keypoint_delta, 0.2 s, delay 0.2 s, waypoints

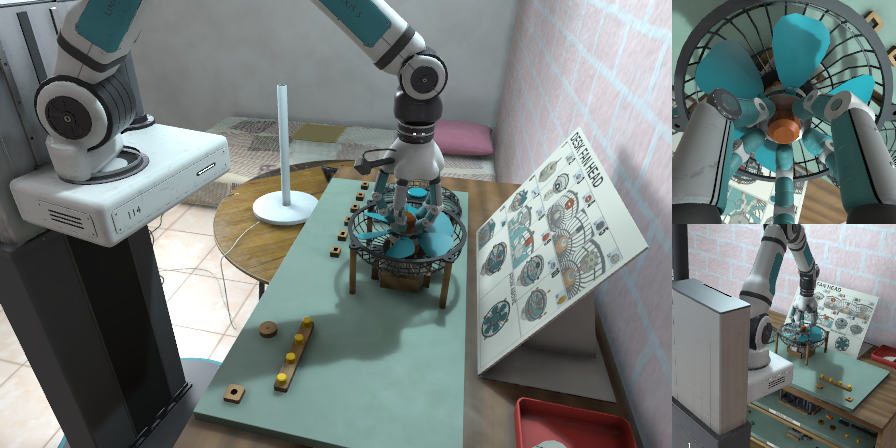R 128 423 720, 0 100 0, 45 0 89, 38, tips 0 -27 146, 25 -8 146, 16 22 147, -16 22 146, -26 -8 146. Base. Camera 567, 0 52 85, 100 0 0

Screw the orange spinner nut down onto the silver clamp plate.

R500499500547501493451501507t500500500i500500500m500500500r500500500l500500500 B500500500
